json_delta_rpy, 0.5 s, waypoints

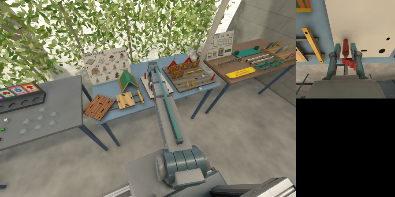R 716 -144 55, 0 0 -100, 0 -100 0, 29. Base. Camera 25 144 832, 58 -21 -79, -34 -94 0

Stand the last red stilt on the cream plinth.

{"arm": {"position": {"x": 0.1, "y": 0.0, "z": 20.3}, "rotation": {"roll": -0.2, "pitch": 0.0, "yaw": -0.2}, "grip": 0.33}}
